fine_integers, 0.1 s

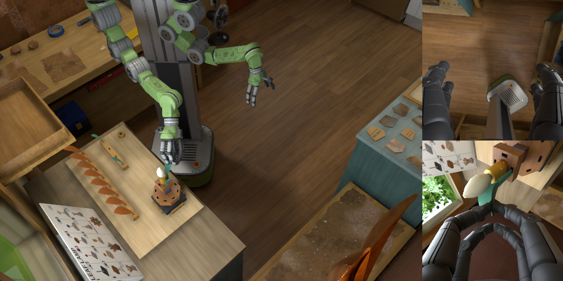R 705 172 286, 76 5 -65, -58 50 -64, 0, tips 18 -6 146, 18 7 146, -18 6 145, -18 -3 146. L 236 535 205, 8 18 -98, 77 -64 -5, 126, tips 18 74 147, 18 -74 147, -18 -74 147, -18 74 147. Base. Camera 1525 479 1540, -59 -10 -80, -8 99 -6
70503,17151,28565,-11790,20039,-4890,0,1844,-635,14589,1842,747,14604,-1842,622,14537,-1842,-346,14563,23634,53546,20530,-27207,-12652,-2346,12610,1842,7400,14657,1842,-7408,14653,-1842,-7408,14653,-1842,7407,14654,0,0,0

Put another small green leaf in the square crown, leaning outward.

70531,17081,28012,-11789,20039,-4897,0,1843,1551,13300,1842,-2265,12799,-1842,-2209,12712,-1842,2537,12669,23641,53520,20545,-27195,-12643,-2351,12610,1842,7400,14657,1842,-7409,14653,-1842,-7409,14653,-1842,7408,14654,5,3,0
